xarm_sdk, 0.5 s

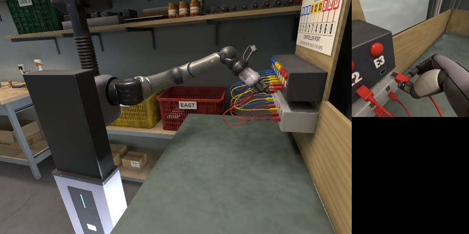R 166 -683 298, 22 -65 -72, -96 -26 -7, 2, tips 16 29 104, 13 51 105, 6 38 53, -8 36 47. Base. Camera -621 -619 521, 86 33 -39, 33 -94 -7
arm.set_servo_cartesian([165.8, -682.9, 297.7, -174.8, -43.5, -78.8])
arm.set_gripper_position(25)
arm.move_thumb(16.3, 29.4, 103.8)
arm.move_index(13.4, 50.7, 104.8)
arm.move_middle(5.6, 38.1, 52.6)
arm.move_ring(-8.2, 36.2, 46.6)
base.move(0.0, 0.0, 0.0)

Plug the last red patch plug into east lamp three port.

arm.set_servo_cartesian([166.1, -687.4, 294.3, -174.8, -43.6, -78.6])
arm.set_gripper_position(0)
arm.move_thumb(15.3, 38.5, 100.8)
arm.move_index(15.1, 39.5, 100.7)
arm.move_ring(-8.2, 36.7, 46.7)
base.move(0.0, -0.1, 0.0)
